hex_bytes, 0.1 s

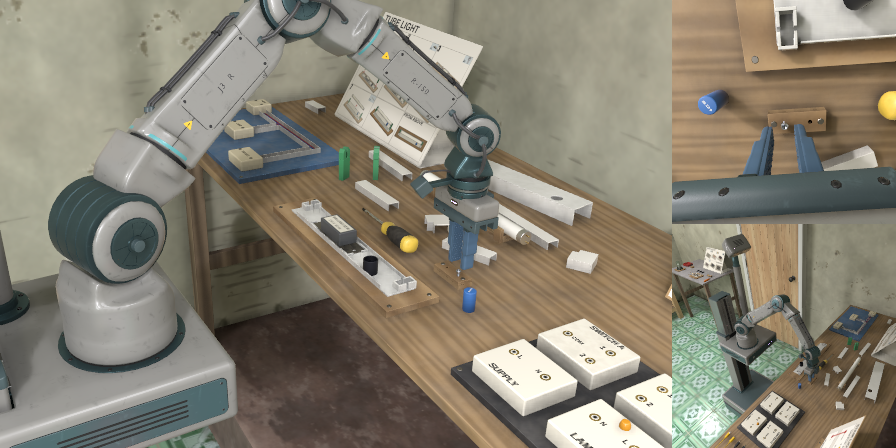R 214 630 1155, 0 100 0, -49 0 87, 22. Base. Camera 1528, 0 44 90, 100 -1 0

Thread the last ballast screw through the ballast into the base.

809806835800800800CC0800800800
